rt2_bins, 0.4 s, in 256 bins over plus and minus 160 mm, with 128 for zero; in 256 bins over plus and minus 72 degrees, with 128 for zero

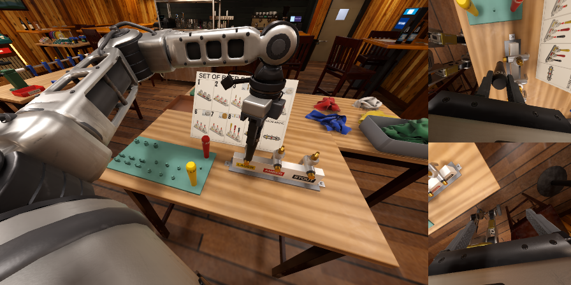R 377 -281 311, 0 0 -100, 0 -100 0, 110. L 414 127 209, 0 0 -100, 100 -2 0, 30. Base. Head 34 42. Camera 109 47 456, 61 42 -67, 57 -82 0

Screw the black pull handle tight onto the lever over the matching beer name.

0 128 128 128 128 128 128 0 159 66 155 128 127 137 254 128 128 128 128 128
